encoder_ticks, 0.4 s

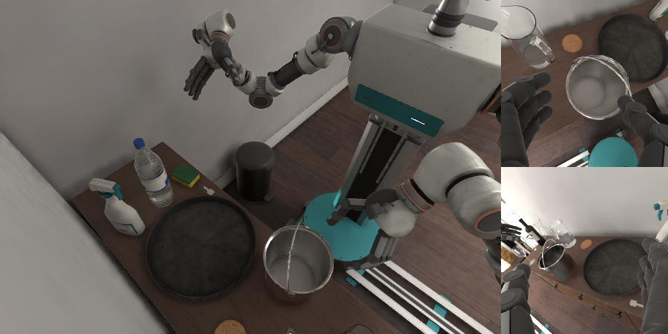R joints 16 35 43 115 -93 95 -97, 483 -414 418, 74 59 -32, 48 -80 -36, 126, tips 0 -75 145, 23 74 147, 0 74 147, -23 74 147. L joints 60 27 -32 107 -126 101 -67, 601 109 351, 50 -32 -80, -47 -88 6, 78, tips 0 49 145, 23 -47 147, 0 -47 147, -23 -47 147. Torso joints 753. Camera 919 134 895, -47 -43 -77, -68 74 0
2232,2442,2532,3355,991,3133,944,126,0,-75,145,23,74,147,0,74,147,-23,74,147,2726,2352,1681,3267,620,3199,1284,78,0,49,145,23,-47,147,0,-47,147,-23,-47,147,753

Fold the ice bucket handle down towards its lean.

2232,2443,2532,3355,992,3134,945,126,0,-75,145,23,74,147,0,74,147,-23,74,147,2818,2333,1552,3175,613,3215,1356,79,0,50,145,23,-48,147,0,-48,147,-23,-48,147,753
